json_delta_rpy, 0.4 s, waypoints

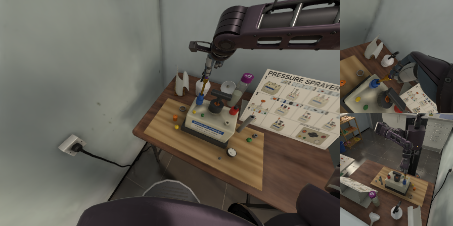R 531 -88 330, 1 0 -100, 99 -13 1, 0, tips 13 36 104, 20 43 105, 6 41 104, -8 34 51, -18 33 47. Base. Camera 122 8 602, 59 8 -80, 12 -99 0

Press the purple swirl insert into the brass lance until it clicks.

{"arm": {"position": {"x": -4.3, "y": -5.6, "z": 20.0}, "rotation": {"roll": -0.6, "pitch": -0.7, "yaw": 4.4}, "grip": 0.62, "thumb": {"thumb_x": -0.3, "thumb_y": -30.5, "thumb_z": 0.1}, "index": {"index_x": 1.6, "index_y": 29.3, "index_z": 0.1}, "middle": {"middle_x": 0.1, "middle_y": 30.1, "middle_z": 0.9}, "ring": {"ring_x": 0.0, "ring_y": 0.0, "ring_z": 2.1}, "little": {"little_x": 0.0, "little_y": 0.3, "little_z": 1.4}}, "base": {"forward": 0.1, "left": 0.3, "turn_left": 0.0}}
